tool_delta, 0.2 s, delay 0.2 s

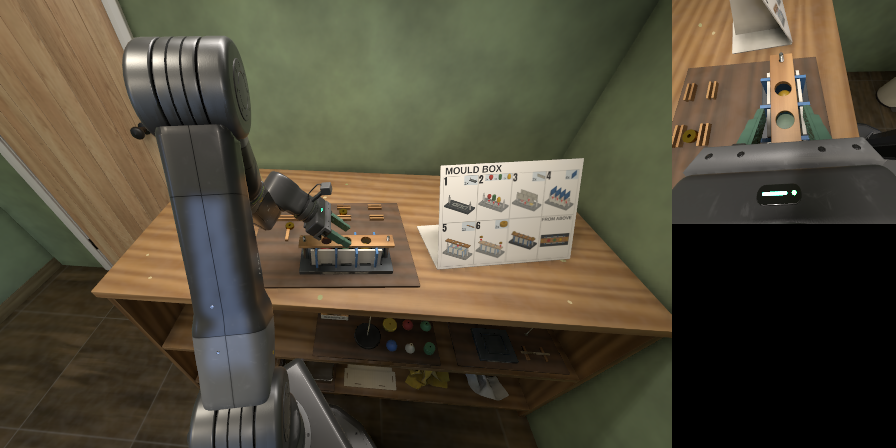R 26 525 538, 74 67 0, 1 0 -100, 54. Base. Head -34 42. Camera 1489, 0 67 74, 100 0 0

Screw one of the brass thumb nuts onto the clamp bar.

R488465457515483466500 B500500500
